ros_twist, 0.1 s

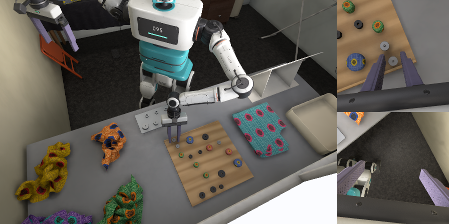R 385 -356 424, 0 0 -100, 0 -100 0, 128. L 472 222 33, 36 19 -91, 48 -88 0, 35. Base. Camera 858 283 954, -50 -14 -85, -34 94 5

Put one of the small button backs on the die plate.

right_twist: {linear: {x: 0.000, y: 0.000, z: 0.000}, angular: {x: 0.00, y: 0.00, z: 0.00}}
right_gripper: {position: 0.128}
left_twist: {linear: {x: 0.000, y: 0.000, z: 0.000}, angular: {x: 0.00, y: 0.00, z: 0.00}}
left_gripper: {position: 0.016}
cmd_vel: {linear: {x: 0.000, y: 0.000}, angular: {z: 0.00}}
